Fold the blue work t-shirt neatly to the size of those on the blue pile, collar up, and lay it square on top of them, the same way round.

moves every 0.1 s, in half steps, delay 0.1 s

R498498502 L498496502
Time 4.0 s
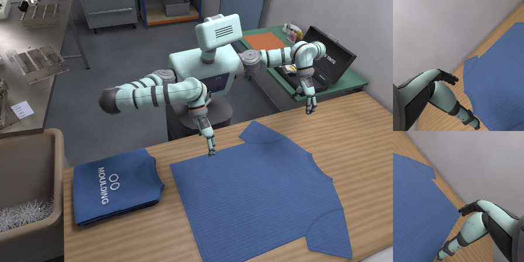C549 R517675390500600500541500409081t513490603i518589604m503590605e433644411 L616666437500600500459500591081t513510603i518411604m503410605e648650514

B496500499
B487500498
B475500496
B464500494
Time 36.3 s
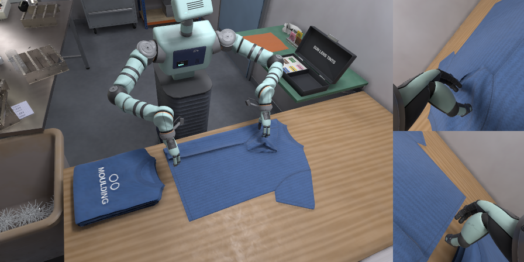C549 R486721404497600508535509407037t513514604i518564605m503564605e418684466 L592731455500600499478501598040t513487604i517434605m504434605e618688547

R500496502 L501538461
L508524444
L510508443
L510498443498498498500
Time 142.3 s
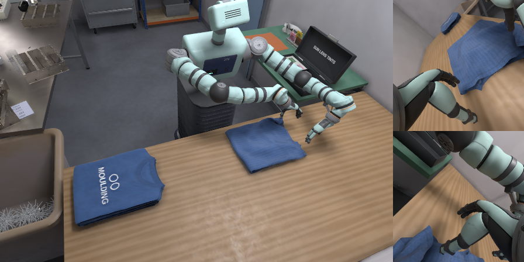C549 R631724476510600500599490504070t513499604i517580605m503581605e533674463 L654724443506600503584493554069t513501604i518420605m504419605e651694519

R423488455501520504500t500504500i500496500m500495500 L488490510498496502500t500482500i500511501m500506500
R429490454501522504500t500510500i500494500 L488492512498496502500t500497500i500503500
R433490453501522506500t500502500i500499500m500498500 L486494515498494502500i500500499m500505500
R435492453501524506500t500507500i500496500m500497500 L484494515498494502500i500499499m500503500
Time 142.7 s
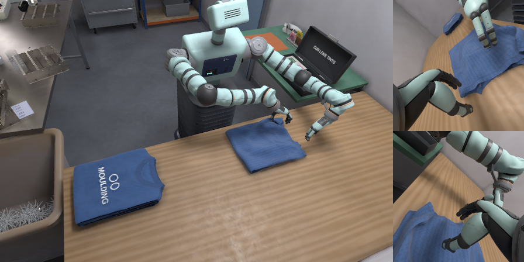C549 R615722466508600500599492488056t513506604i517574605m503575605e519669453 L652723445504600502582495557048t513489605i518429606m504426605e653695522

R435494453501526504500t500497500i500501500m500499500 L481496518498494502500m500502500
R436496450501526504500 L473496521498492502500i500502500
R439498446501528504500m500501500 L464498527498490502500
R441498444501530504500e459484487 L457502534500488502500e506526535
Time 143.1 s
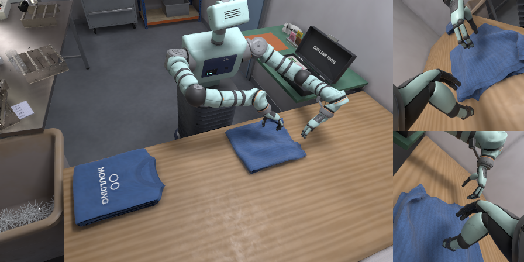C549 R601722455505600499595495469056t513505605i517574605m503574605e507666447 L647723449503600501579497562051t513492605i518428605m504429605e655698528

R443498441501530504500 L450504537500488502500
R447496441501532504500 L446504540498488502500
R449496442501532504500 L444504540498488502500
R455496443501532504500 L448506540499488504500
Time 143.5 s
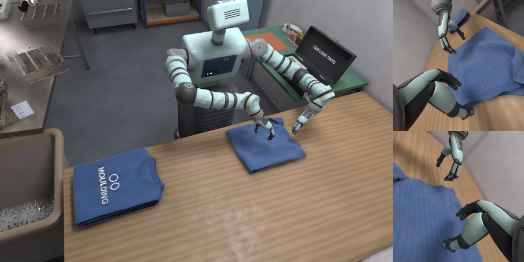C549 R589722442502600499585498447058t513504604i517575605m503575605e497662445 L636724457502600500573499569051t513492605i518429606m504429605e657703538

R460496444500532502500 L454508537499488504500
R466496449500532502500 L461510531500492502500
R472498456500530502500 L470510524500494500500
R478500459500528500500 L479518518500494500500
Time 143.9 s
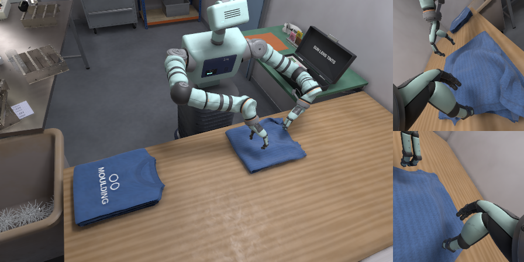C549 R581722430500600500570500428058t513504604i517575605m503575605e492661444 L627727464500600500567500574051t513492605i518429606m504429605e658706547

R483502460500528500500 L486528513
R485506464500528500500 L488534510500496502500e485532509
R502494514500492500500 L498496502500500500500
hold
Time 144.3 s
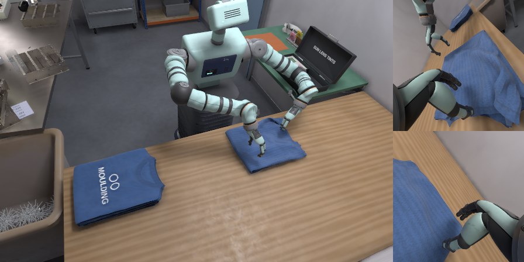C549 R579723422500600501556501417058t513504604i517575605m503575605e492661444 L626729465501600499565500576051t513492605i518429606m504429605e658708549

hold
hold
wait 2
Le504490497
Le508482499
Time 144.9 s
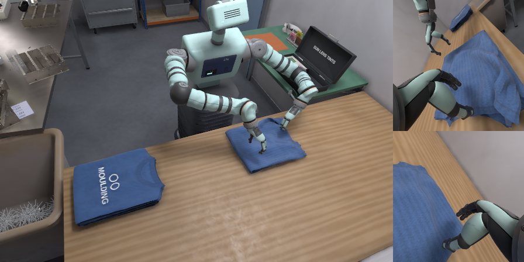C549 R579722425500600501562501422058t513504604i517575605m503575605e492661444 L626729466501600500565500576051t513492605i518429606m504429605e658708549

hold
hold
hold
hold
hold
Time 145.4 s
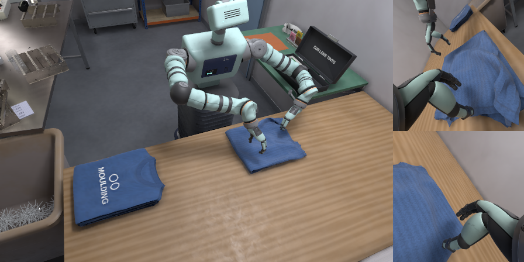C549 R580722425500600501562500422058t513504604i517575605m503575605e492661444 L626729466501600500565500576051t513492605i518429606m504429605e659705550

Le504492497
Le517458503
Le525430506
R496496503 Le523420502
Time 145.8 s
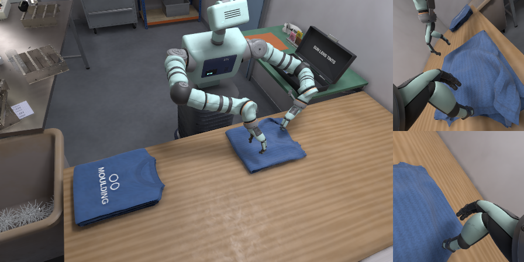C549 R580722425500600501562500422058t513504604i517575605m503575605e492661444 L626729466501600500565500576051t513492605i518429606m504429605e661701550

Le518422499
Le511428496
Le507434493
Le502438487
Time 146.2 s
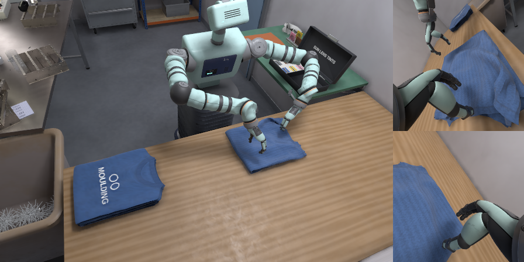C549 R580722425500600501562500422058t513504604i517575605m503575605e492661444 L626729466501600500565500576051t513492605i518429606m504429605e666684551

Le499444486
hold
hold
Le499496494
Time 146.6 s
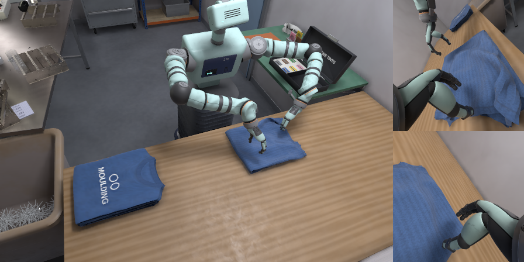C549 R579722425500600501562501422058t513504604i517575605m503575605e492661444 L626729466501600499565500576051t513492605i518429606m504429605e666672550

hold
hold
R492500489498510498500 L491508506500496500500
R488504476498520498500 L486518511500492500500
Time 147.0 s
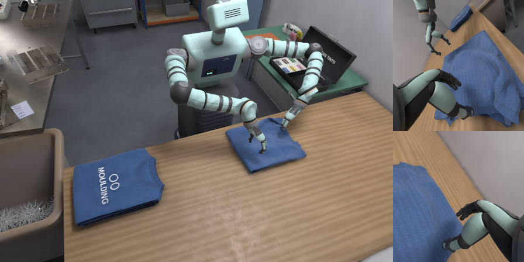C549 R579722425500600500561500421058t513504604i517575605m503575605e492660444 L626729466501600499565500576051t513492605i518429606m504429605e666671550

R489506472500524500500 L488524512500492500500
R491504475500522500500 L490524512500492502500
R494504481500520500500 L492524510500492502500
R495504485500518500500 L492520512500494500500
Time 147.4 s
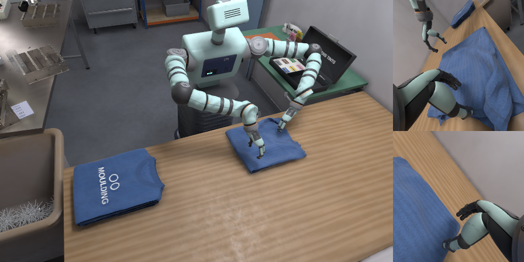C549 R578724419501600500547500412058t513504604i517575605m503575605e493661444 L624735468500600500560500580051t513492605i518429606m504429605e666672551

R496502489498512500500 L491512516
R497500492498508500500 L490502522500496500500
R497500496 L485498531
R498500498500504500500 L482498538500496500500
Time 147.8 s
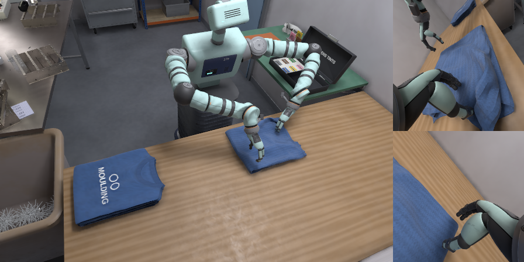C549 R578725416500600500539500408058t513504604i517575605m503575605e495662444 L622738472500600500557500582051t513492605i518429606m504429605e666673553

R498500498500504500500 L481498544
R498500498500504498500 L480498548
R498500500500504498500 L480498548502498500500
R498498500 L480498548
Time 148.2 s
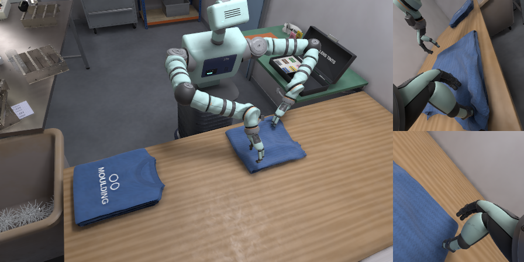C549 R578726416501600500536500407058t513504604i517575605m503575605e496662445 L618738482500600500556500583051t513492605i518429606m504429605e666670559

R498498498500502500500 L481498544500498500500
R498500500500502500500 L485498539500496500500
L487498531
R496498501 L490496522500498500500
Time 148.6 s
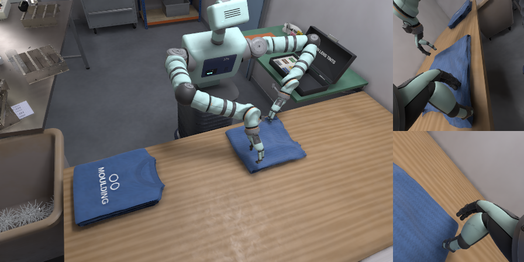C549 R578726415501600500535500406058t513504604i517575605m503575605e496662445 L615738491500600500554500584051t513492605i518429606m504429605e666666566

R496500501 L492490512500496500500
L495480505500494500500
L496468503500494500500
R498498502 L496456503500494500500
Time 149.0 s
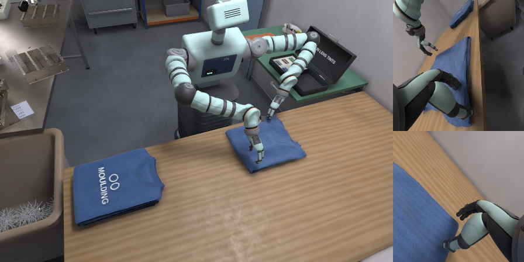C549 R578727415501600500535500406058t513504604i517575605m503575605e496663445 L614735493500600500551500586051t513492605i518429606m504429605e665664568

R498500502 L496446503500494500500
L498444502500494500500
L498464502
hold
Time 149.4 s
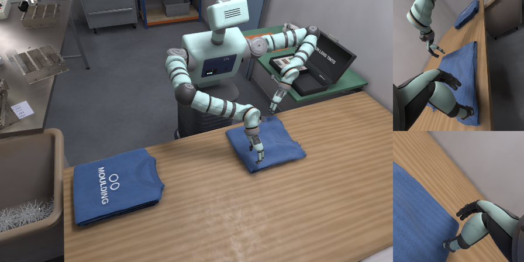C549 R578727415501600500535500406058t513504604i517575605m503575605e497663445 L614725493500600500547500588051t513492605i518429606m504429605e664657571

R498498500
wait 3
R496496503
L498498500
R498496502
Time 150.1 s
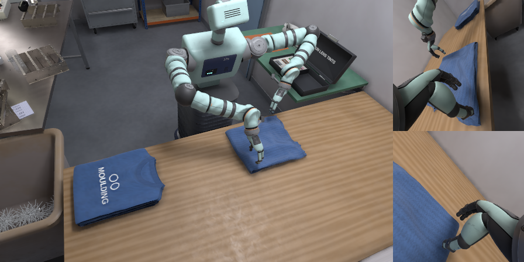C549 R578727415501600500535500406058t513504604i517575605m503575605e497663445 L614724493500600500547500588051t513492605i518429606m504429605e664657572

hold
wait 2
L501494486500492498500
L507490468500486498500
R498498500 L511490457500484500500
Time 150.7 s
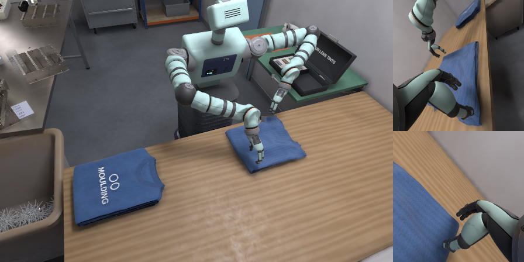C549 R578727416501600500535500406058t513504604i517575605m503575605e497663445 L615724492500600500545500589051t513492605i518429606m504429605e664658570

L514490453500482500500
R500498502 L515490449500480498500
L514490445500478498500
R498498502 L516492440500478500500
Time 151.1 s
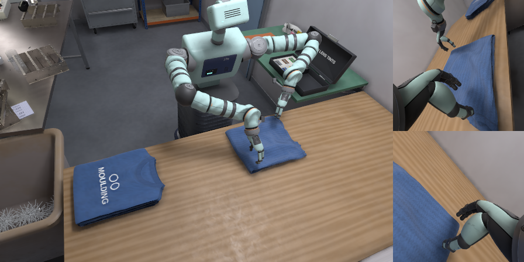C549 R578727415501600500535500406058t513504604i517575605m503575605e497663445 L618723481500600500532499595051t513492605i518429606m504429605e666663563

L517494438498476500500e501520447
R500500500500498502500 L517494436498474498500
L517494434500474498500
R500498502500498500500 L517496434500472498500
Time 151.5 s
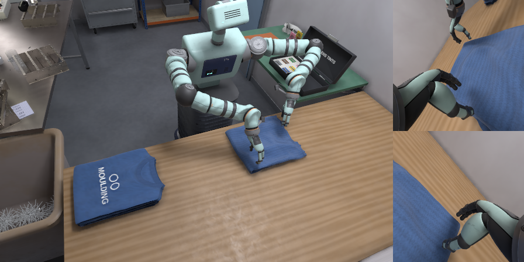C549 R578728416500600500536500407058t513504604i517575605m503575605e497664444 L622722467500600501514499599051t513492605i518429606m504429605e666667551

R500500502 L517498436498472498500
R500500502500498500500 L519502434498472498500
R500502500500496500500 L518506432498470498500
R500504500 L517512438498472498500
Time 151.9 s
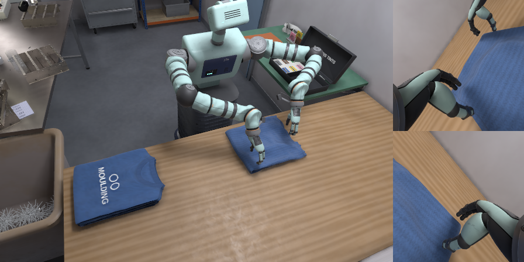C549 R579728416500600500537500407058t513504604i517575605m503575605e498664445 L627723452500600501493499600051t513492605i518429606m504429605e664672539

R498506500500496498500 L515514447498476498500
R498506502 L509514462500482498500
R498504502 L506516475500488500500
R498506502 L503520485498492500500
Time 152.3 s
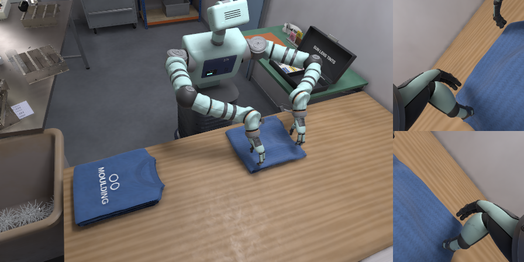C549 R579730415500600500539500408058t513504604i517575605m503575605e498666444 L630726440500600501475499597051t513492605i518429606m504429605e660676528

R498510502 L501522494498494498500
R500510502 L502522498500496498500
R498508502 L500522500500496500500
L498512500
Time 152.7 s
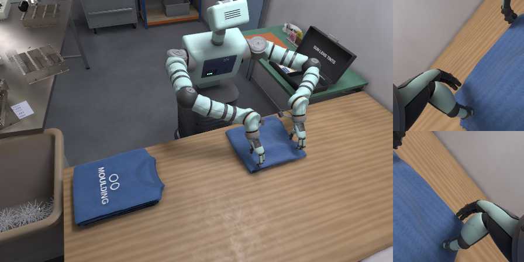C549 R580733415500600500539500408058t513504604i517575605m503575605e498667444 L631731437501600501470500596051t513492605i518429606m504429605e659680526

hold
hold
R498498502 L496498503
R498508502 L496506503
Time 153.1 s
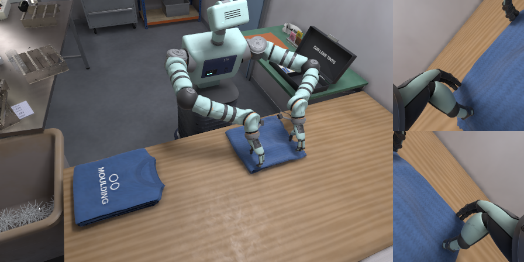C549 R580733415500600500539500408058t513504604i517575605m503575605e498668444 L631733437500600500469500595051t513492605i518429606m504429605e658681526

R498518502 L496512503
R498522502 L494516503
R496522503 L494518503
R496522503 L494518503
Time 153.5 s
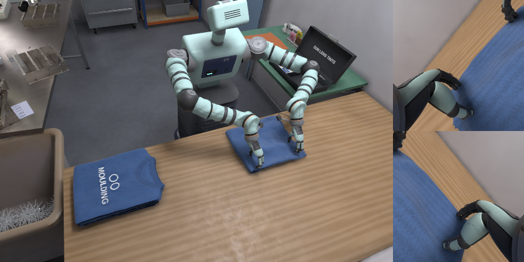C549 R580738415500600500539500408058t513504604i517575605m503575605e499670444 L631737437500600500469500595051t513492605i518429606m504429605e658682526

R496522503 L494518503
R496520503 L494518503
R497520505 L496512503
R498514502 L498502500
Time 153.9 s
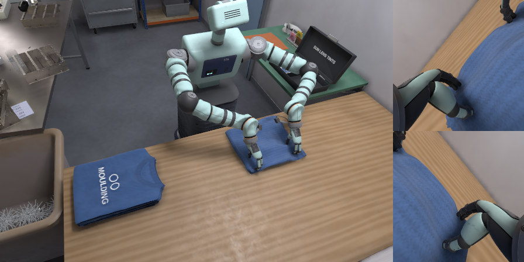C549 R580742416501600499539499408059t512504604i517575605m503575605e499673444 L630741438500600500470500595051t513492605i518429606m504429605e658685526

R498508502m500499501
Rt501499500 L500504498
R498508502i501498500 Li500501500
R496506503m501498501 L498502502
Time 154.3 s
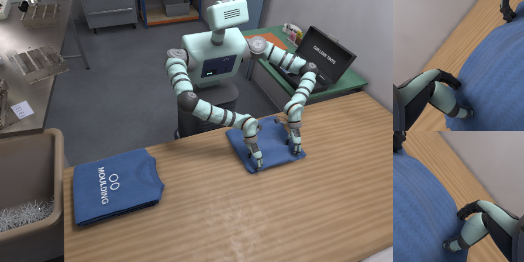C549 R580742416501600499539499408059t512504604i517575605m503575605e499673445 L630742438500600500470500595051t513493605i518429605m504429605e657686525

L498504502
R498506502
L498504500
hold
L498504502m500500501
Ri500498500
Rm500498500
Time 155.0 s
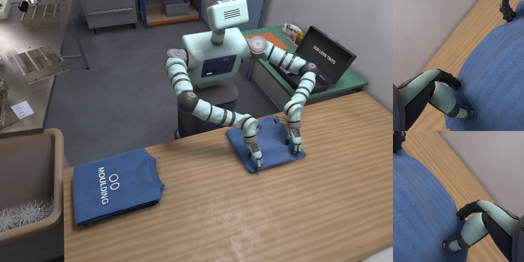C549 R579742416501600499539499408058t513504605i518574605m504574605e499673444 L630742438501600499469501595051t513493605i518429605m503429605e657686525

hold
Rt501499501
Ri499499501m499499501
hold
Lm500499501
R498506502t500501500i500497500m500498500 Li500500499
Rt501509500i500492500m500496500
Rt501519498i500486499m500493499
Rt502524497i500484498m500492499
Rt501518497m500492499
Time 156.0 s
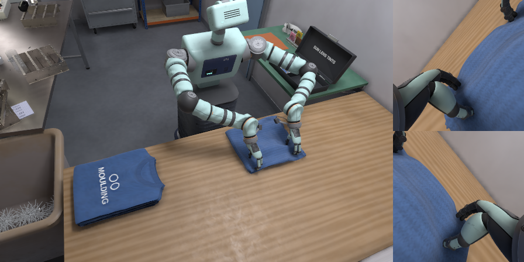C549 R580741416501600499539499408049t513509605i517569606m503572605e499673444 L630742438501600499469501595051t513493605i518429604m503429605e657686525

Ri500491499m500491500 Li500501501
Rt500503499m500492500
Rt500499500i500497500
Rt500498501 Lm500499500
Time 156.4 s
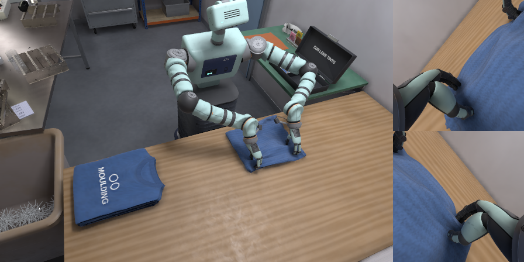C549 R580742416500600500539499408026t513523603i517559605m503563604e499673445 L630742438501600499469501595051t513493605i518429605m503429605e657686525

Rt500498501i500499500m500497501
Rt499498501 Lt500499499
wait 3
Rt500499500i501500500 Lt500500501
hold
Rt500498500
hold
Lm501499501
Lt500501500
hold
hold
Lm500498501
Rt500501500i500499500m500497500 Lt500499500i500503500m500501501
R497506505t500512498i500492499m500494499 L498506502t500496500i500505500m500505500
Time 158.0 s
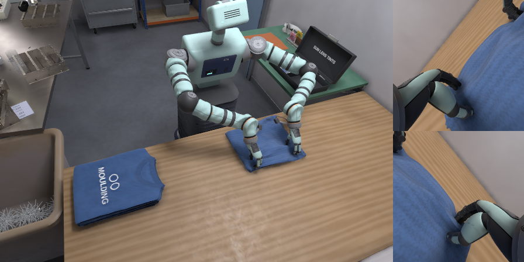C549 R580742416500600499539499408028t513519604i518558605m503561605e499673444 L630742438501600499469501595051t513492605i518429605m504429605e657686525

R495506507t502525492i499483495m500489497 L497506505
R495506507t504534485i499477491m500486495 L497506507t500496500i500505500m500505500
R497506507t503530485i499480491m500487495 L497506509t500496500i500505500m500505500
R497504505t503525487i500482492m501489496 L497506509t500496500i500505500m500505500
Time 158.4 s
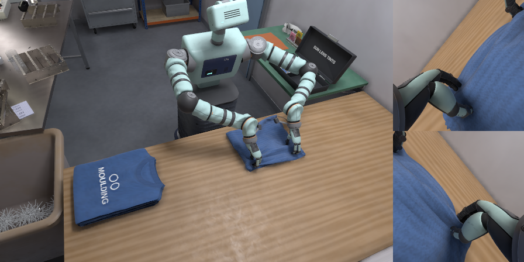C549 R579742416501600500539499408007t514532601i517550603m503553603e499673444 L630742438501600499470501595045t513489605i518432605m504432605e658686526

R495506505m501490497 L497506509t500496500i500505500m500505500
R495506505t504525487i503481493m501490497 L497506509t500496500i500505500m500505500
R493506507t505526486i503481492m500490497 L497508507t500496500i500505500m500505500
Ri503480491m500489496 L497508507t500495500i500505500m500505500
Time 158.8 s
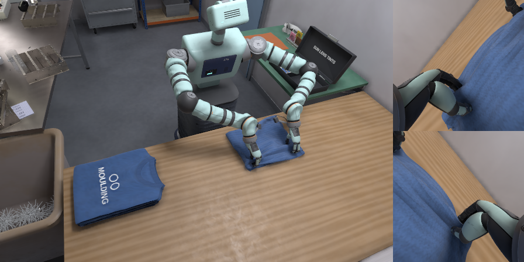C549 R579742417501600499540499408006t512532602i515549603m504551603e499673444 L629742439501600499470501595038t513486605i518435605m504436605e658686526

R495506507t504528485i501479490m500488496 L497506509i500505500
R495508507 L497506509t500495500i500505500m500505500
R495508507i500478490 L497508507t499495500i500506500
R495508507t504529484m500487495 L497508507t499495499m500505500
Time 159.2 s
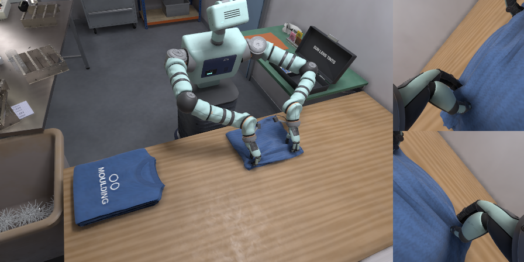C549 R579742418501600499539499408005t514533602i517549604m504551604e498673444 L629742440501600499470501595032t513482605i518437606m504439605e658686527

R495508507 L497506509t499494499i499507499m500505500
R495508507i500477489 L497506509t500494499i499507499
R495508507t504530483m502487495 L497508507i500507500m500505500
R493508507 L497506507t500496500i500503500m500505500
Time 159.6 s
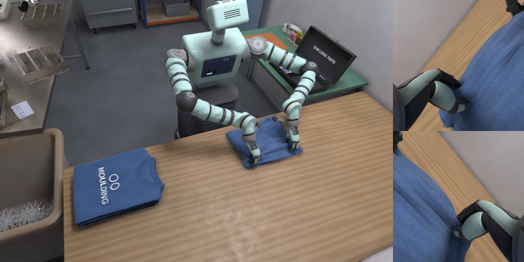C549 R578742419501600499540499408005t514532602i516549604m502550604e498673444 L629742441501600499470501595024t513479604i518441606m504442605e659686528

R493508507i500477488m501487494 L497506509t500496500i500501500m500505500
R495508507 Lt500496500i500500499m500505500
R496506509t504531482 Lt500495500m500501500
Lt499494500
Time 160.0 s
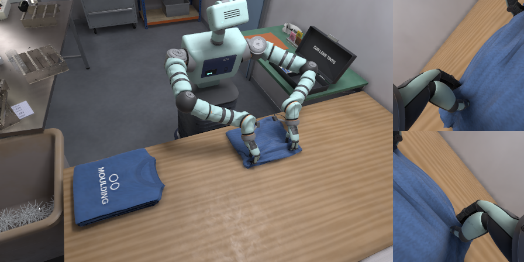C549 R578742420501600499539499408005t514532603i517549604m503549605e497673444 L628742442501600499470501595022t513477605i518441606m504443606e659686528

R495508507i499476488 L499506504
Lt499493499i499500500
Lt501485495i499509498m500506498
Rm502487494 Lt503472488i499518495m500511496
